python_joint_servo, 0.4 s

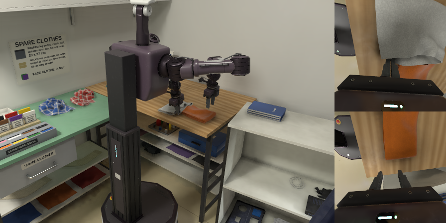R joints 107 61 -115 123 -70 -2 59, 418 -229 944, 11 7 -99, 99 1 11, 43. L joints 96 6 -124 108 -56 -17 99, 385 -4 833, 21 -4 -98, 98 1 21, 3. Torso joints 751. Base. Camera -988 -1050 1661, 69 58 -43, 65 -76 2
right.servo_j([1.863, 1.065, -2.007, 2.139, -1.229, -0.040, 1.034])
right.gripper.move(0.043)
left.servo_j([1.678, 0.103, -2.169, 1.885, -0.976, -0.291, 1.735])
left.gripper.move(0.003)
torso.move(0.751)
base.move(0.000, 0.000, 0.000)

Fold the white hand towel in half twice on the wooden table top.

right.servo_j([1.869, 1.066, -2.004, 2.141, -1.235, -0.034, 1.035])
left.servo_j([1.739, 0.224, -2.150, 1.941, -0.915, -0.181, 1.658])
left.gripper.move(0.006)
torso.move(0.749)
